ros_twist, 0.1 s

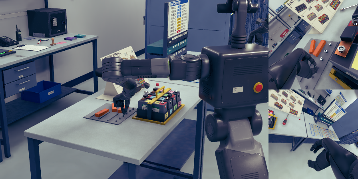R 369 -369 353, 1 0 -100, 99 17 1, 32, tips 15 24 124, 24 71 126, 6 70 125, -10 40 66, -22 39 60. L 428 397 35, 7 2 -100, -96 -27 -7, 0, tips 15 -36 124, 18 -55 126, 6 -44 65, -10 -41 58, -22 -41 52. Base. Camera -1399 940 792, 90 -30 -31, -31 -95 0

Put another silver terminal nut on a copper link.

right_twist: {linear: {x: 0.000, y: 0.000, z: 0.000}, angular: {x: 0.00, y: 0.00, z: 0.00}}
right_gripper: {position: 0.032}
right_thumb: {thumb_x: 0.000, thumb_y: 0.000, thumb_z: 0.000}
right_index: {index_x: 0.000, index_y: 0.000, index_z: 0.000}
right_middle: {middle_x: 0.000, middle_y: 0.000, middle_z: 0.000}
right_ring: {ring_x: 0.000, ring_y: 0.000, ring_z: 0.000}
right_little: {little_x: 0.000, little_y: 0.000, little_z: 0.000}
left_twist: {linear: {x: 0.025, y: -0.080, z: 0.147}, angular: {x: 0.00, y: -0.01, z: 0.52}}
left_gripper: {position: 0.000}
left_thumb: {thumb_x: 0.000, thumb_y: 0.000, thumb_z: 0.000}
left_index: {index_x: 0.000, index_y: 0.000, index_z: 0.000}
left_middle: {middle_x: 0.000, middle_y: 0.000, middle_z: 0.000}
left_ring: {ring_x: 0.000, ring_y: 0.000, ring_z: 0.000}
left_little: {little_x: 0.000, little_y: 0.000, little_z: 0.000}
cmd_vel: {linear: {x: 0.000, y: 0.000}, angular: {z: 0.00}}
